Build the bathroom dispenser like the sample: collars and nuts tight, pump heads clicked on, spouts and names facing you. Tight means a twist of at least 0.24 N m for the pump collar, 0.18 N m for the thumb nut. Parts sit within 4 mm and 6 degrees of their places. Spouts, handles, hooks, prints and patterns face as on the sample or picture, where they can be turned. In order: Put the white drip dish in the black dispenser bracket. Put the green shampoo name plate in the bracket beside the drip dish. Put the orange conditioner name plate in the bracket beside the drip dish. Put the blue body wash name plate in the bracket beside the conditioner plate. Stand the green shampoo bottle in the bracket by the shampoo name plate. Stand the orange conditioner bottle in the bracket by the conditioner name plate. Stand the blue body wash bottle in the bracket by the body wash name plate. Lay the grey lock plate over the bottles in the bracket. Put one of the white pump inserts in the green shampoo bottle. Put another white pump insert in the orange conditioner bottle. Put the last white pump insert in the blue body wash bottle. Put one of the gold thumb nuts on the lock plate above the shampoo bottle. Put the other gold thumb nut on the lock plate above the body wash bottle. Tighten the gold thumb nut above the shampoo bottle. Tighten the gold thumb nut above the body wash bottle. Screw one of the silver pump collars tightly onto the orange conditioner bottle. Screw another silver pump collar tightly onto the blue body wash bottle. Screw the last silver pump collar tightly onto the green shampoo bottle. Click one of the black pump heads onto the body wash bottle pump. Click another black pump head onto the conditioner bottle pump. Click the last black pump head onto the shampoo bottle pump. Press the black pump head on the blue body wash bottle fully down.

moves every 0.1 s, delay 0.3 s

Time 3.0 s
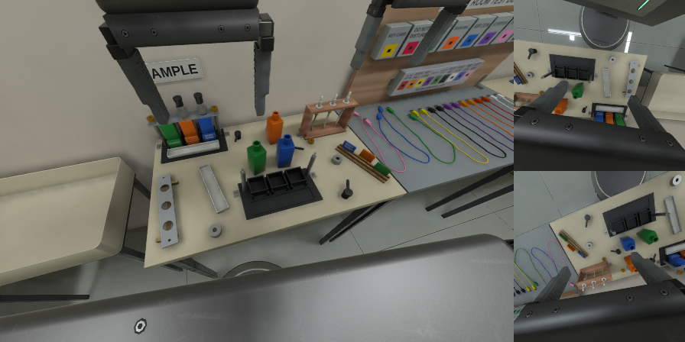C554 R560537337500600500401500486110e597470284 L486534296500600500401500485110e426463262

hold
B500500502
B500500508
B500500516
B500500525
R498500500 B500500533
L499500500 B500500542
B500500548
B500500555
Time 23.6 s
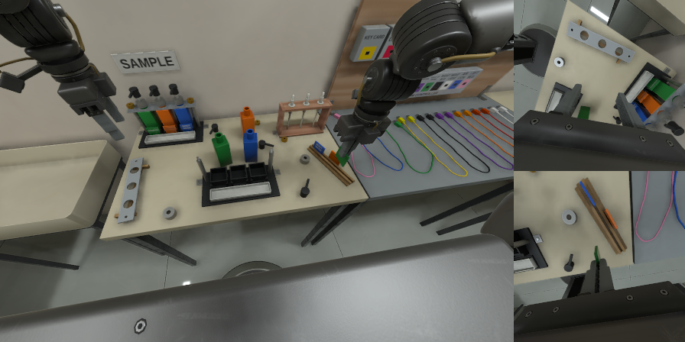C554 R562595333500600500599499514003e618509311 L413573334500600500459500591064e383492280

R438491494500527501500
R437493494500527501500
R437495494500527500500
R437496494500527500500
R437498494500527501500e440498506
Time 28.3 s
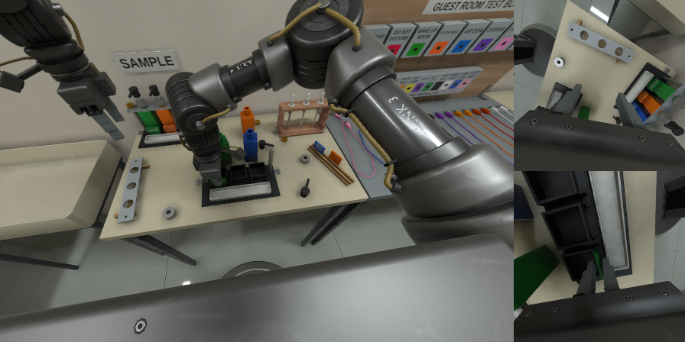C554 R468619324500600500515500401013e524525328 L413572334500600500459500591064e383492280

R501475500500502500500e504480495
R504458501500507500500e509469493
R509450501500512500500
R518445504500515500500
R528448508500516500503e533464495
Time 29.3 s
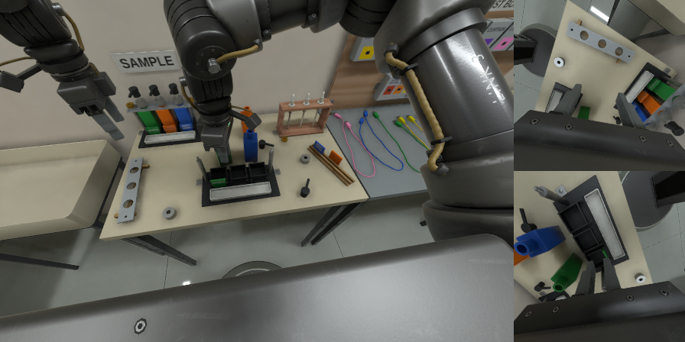C554 R481591327500600500489500401016e538505325 L413572334500600500459500591064e383492280

R559505516500516499500e555501502
R559510515500515500500e554504500
R559512515500516500503e554507499
R560514515500516500500e553511498
R559515516500516499500
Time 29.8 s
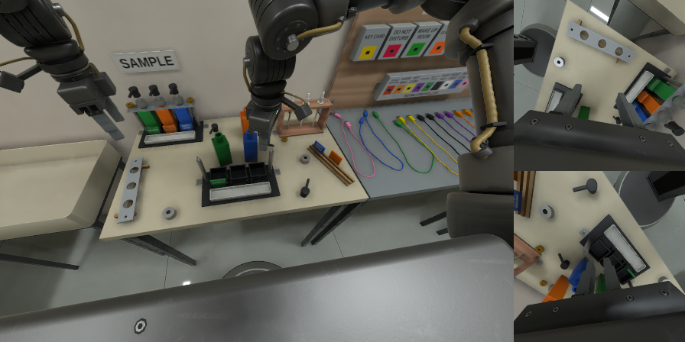C554 R508588334500600500463500407016e565501327 L413572334500600500459500591064e383492280

R558515516500516499500 L500500500
R557515515500516500500
R558516514500516500500
R558517514500516500500e544516487
R557519515500516499500e540516486
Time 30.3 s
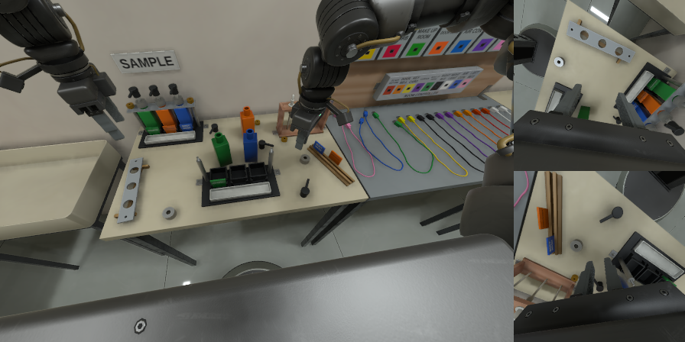C554 R536595342500600500440500420019e590506325 L413573334500600500459500591064e383492280

R556521515500515499503e537518486
R550523513500514500500e533521488
R542524511500513500500e525519491
R527523507501510500500
R514520504501506499500
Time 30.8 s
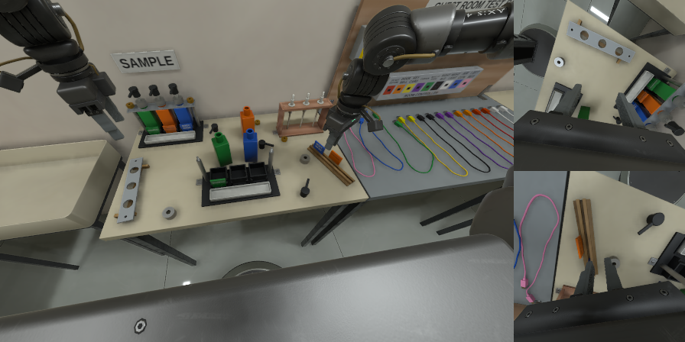C554 R563604349500600500422500438022e611515320 L413572334500600500459500591064e383492280

R503512501
hold
hold
hold
hold
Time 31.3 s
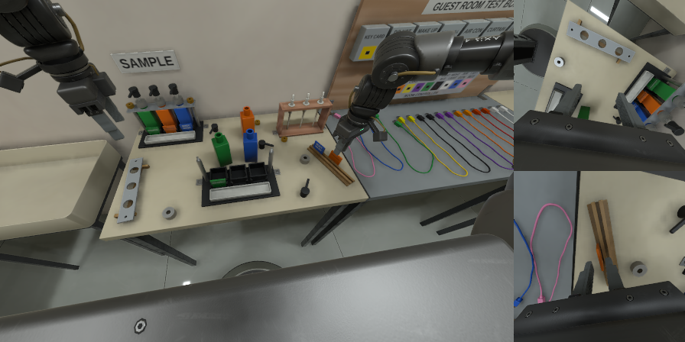C554 R573613351500600500415500447022e619522317 L413572334500600500459500591064e383492280

R499508500
R498515500
R499519500
R499516501
R500510500
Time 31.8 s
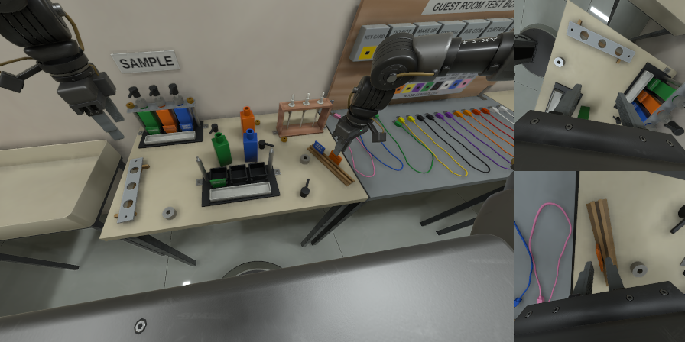C554 R573615351500600500415500447022e619523318 L413572334500600500459500591064e383492280

R500504500
hold
R500500500500500500477
hold
hold
hold
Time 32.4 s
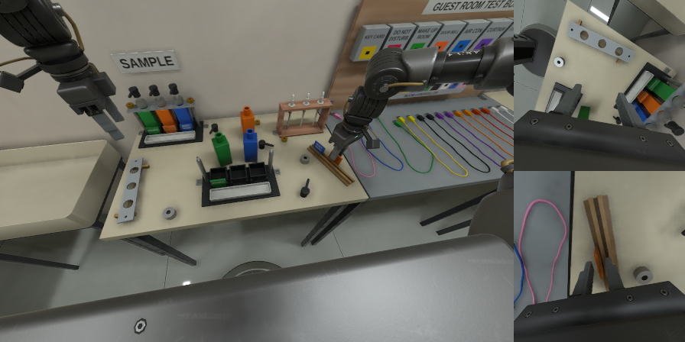C554 R572620352500600500415500447022e618527319 L413572334500600500459500591064e383492280

hold
hold
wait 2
R500489500
R499477499500498500500
R497460499500493500500
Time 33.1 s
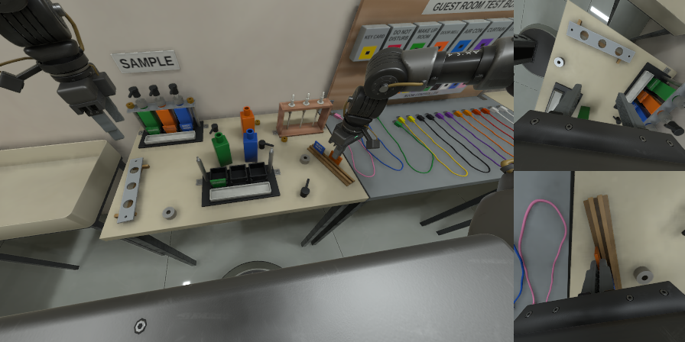C554 R572620352500600500415500447003e618527319 L413572334500600500459500591064e383492280

R493451498500488500500e496469491
R486445496500485500500e490463491
R478447494500484500500e482456491
R469452491499484500500e476459494
R461458489499484500500e471464498
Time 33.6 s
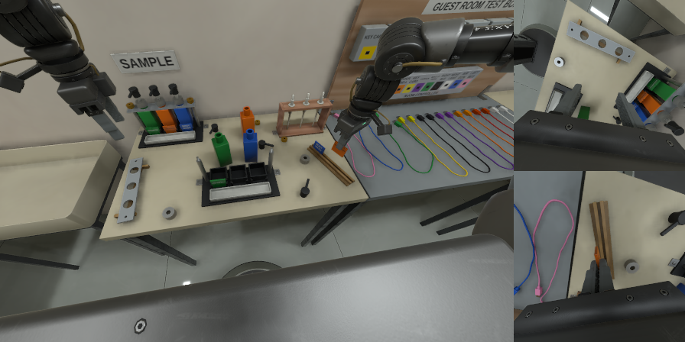C554 R571605351500600500421500439003e618520317 L413573334500600500459500591064e383492280

R453467486500484500500e468473503
R449476485500484500500e465478506
R445484484500484500500e461483509
R444490484499484500500e458487511
R443496484499484501500e456490511
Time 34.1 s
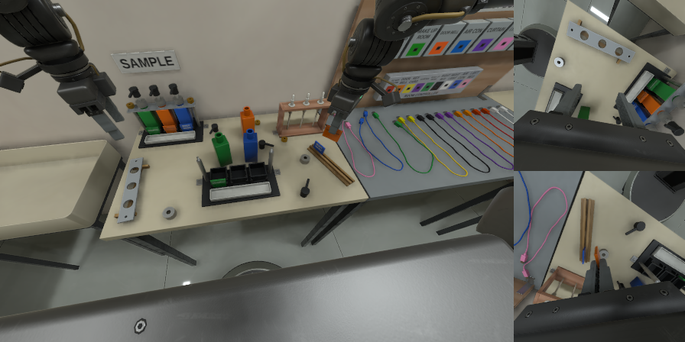C554 R554585346500600500439500420003e607502315 L413572334500600500459500591064e383492280

R443500484500484501500
R443504483500484501500
R443506483500484500500
R443510484500484500500
R444513484500484500500e447503507
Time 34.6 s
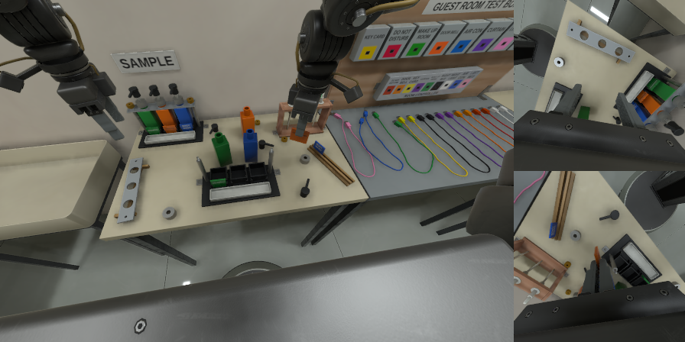C554 R527581339500600500463500407003e587495319 L413572334500600500459500591064e383492280

R446518484500484501500e448507506
R448523485500484501500e450515508
R454531487500484501500e453524511
R461538489500484501500e457527510
R472542492500485501500
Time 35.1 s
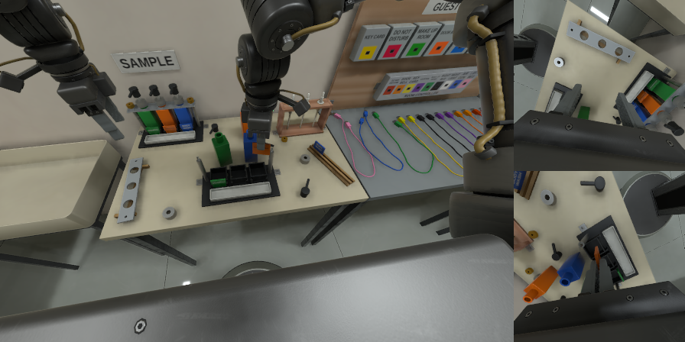C554 R501588331501600500488500401003e562496324 L413572334500600500459500591064e383492280

R482542494500487500500
R492534498501491500500
R498524499501495500500
R500512500
hold
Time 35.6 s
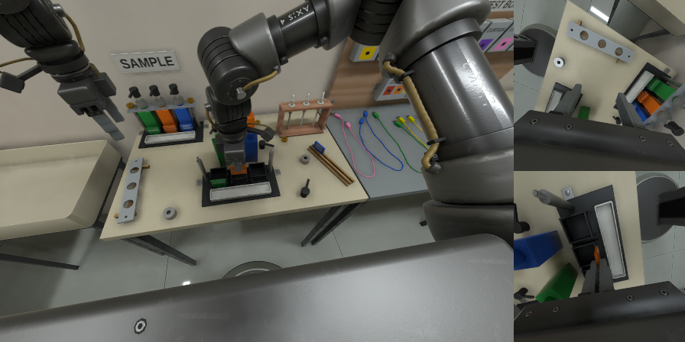C554 R486606326501600499513499401003e543509328 L413573334500600500459500591064e383492280

hold
hold
R500501500
R501503500
R501506500
R501506500
